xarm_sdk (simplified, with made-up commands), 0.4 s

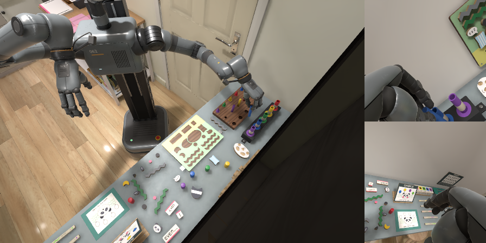R 498 2 461, 0 0 -100, 100 0 0, 96, tips 17 -13 122, 29 106 123, 6 107 125, -18 107 121. L 397 682 187, 17 15 -97, -77 -60 -22, 5, tips 17 -35 124, 24 -57 125, 6 -56 125, -13 -40 62. Base. Camera 935 311 967, -53 2 -85, 8 100 -3
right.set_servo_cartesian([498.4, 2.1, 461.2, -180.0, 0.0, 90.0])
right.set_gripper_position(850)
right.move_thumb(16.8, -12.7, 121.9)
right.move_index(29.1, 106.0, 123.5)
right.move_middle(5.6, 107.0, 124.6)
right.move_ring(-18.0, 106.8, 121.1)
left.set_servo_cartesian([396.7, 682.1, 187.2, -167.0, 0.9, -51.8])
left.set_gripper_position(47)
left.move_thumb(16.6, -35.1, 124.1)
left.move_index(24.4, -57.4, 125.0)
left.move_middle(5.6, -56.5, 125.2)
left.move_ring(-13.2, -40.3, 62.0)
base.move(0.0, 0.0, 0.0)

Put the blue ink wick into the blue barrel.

right.set_servo_cartesian([498.0, 2.2, 461.7, -180.0, 0.0, 90.0])
left.set_servo_cartesian([418.0, 722.4, 194.2, -160.6, 0.5, -47.3])
left.set_gripper_position(0)
left.move_thumb(16.9, -40.6, 122.6)
left.move_index(24.4, -55.8, 124.3)
left.move_middle(5.6, -53.7, 124.2)
left.move_ring(-13.1, -40.3, 62.5)
base.move(0.3, 0.0, 0.0)
